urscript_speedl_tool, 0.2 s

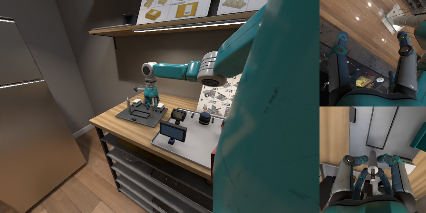R -48 301 556, -1 100 0, 81 1 59, 31, tips 0 -23 123, 22 0 123, 0 22 122, -22 0 122. L -447 -240 -297, 0 100 0, 57 0 82, 126, tips 0 73 123, 73 0 123, 0 -73 123, -73 0 123. Base. Head -55 28. Camera 387, 0 47 88, 100 0 0

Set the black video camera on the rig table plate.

speedl(in_tool([-0.001, 0.002, -0.012, 0.00, 0.00, 0.00]), a=5) # right
rq_move(187) # right
set_thumb([0.000, 0.000, 0.000]) # right
set_index([0.005, 0.000, 0.004]) # right
set_middle([0.000, 0.005, 0.004]) # right
set_ring([0.000, 0.000, 0.000]) # right
speedl(in_tool([0.000, 0.000, 0.000, 0.00, 0.00, 0.00]), a=5) # left
rq_move(0) # left
set_thumb([0.000, 0.000, 0.000]) # left
set_index([0.000, 0.000, 0.000]) # left
set_middle([0.000, 0.000, 0.000]) # left
set_ring([0.000, 0.000, 0.000]) # left
set_base([0.000, 0.000, 0.00])
set_head([0.00, 0.00])
